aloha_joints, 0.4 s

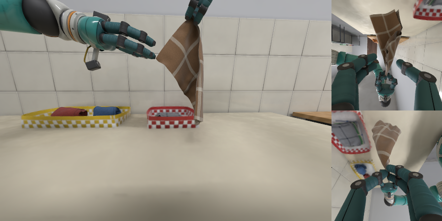R joints 117 63 -41 96 116 -98 -108, 480 -84 1096, 0 47 -88, -100 1 1, 0, tips 0 -6 144, 12 7 146, -12 7 146. L joints 93 77 -53 113 -33 40 32, 477 23 1020, -2 -96 -29, 100 -2 0, 41, tips 0 29 145, 12 -29 146, -12 -29 146. Torso joints 362. Base. Head -3 12. Camera 185 -5 937, 98 -5 -21, -5 -100 0
[1.618, 1.337, -0.932, 1.967, -0.573, 0.694, 0.559, 0.33, 0.000, 0.029, 0.145, 0.012, -0.029, 0.146, -0.012, -0.029, 0.146, 2.036, 1.100, -0.719, 1.681, 2.019, -1.714, -1.887, 0.00, 0.000, -0.006, 0.144, 0.012, 0.007, 0.146, -0.012, 0.007, 0.146, 0.362, 0.000, 0.000, 0.000, -0.051, 0.210]

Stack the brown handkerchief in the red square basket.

[1.649, 1.288, -0.974, 1.971, -0.624, 0.644, 0.597, 0.28, 0.000, 0.026, 0.145, 0.012, -0.026, 0.146, -0.012, -0.026, 0.146, 2.036, 1.100, -0.719, 1.681, 2.019, -1.714, -1.888, 0.00, 0.000, -0.005, 0.144, 0.012, 0.006, 0.145, -0.012, 0.006, 0.145, 0.362, 0.000, 0.000, 0.000, -0.050, 0.211]
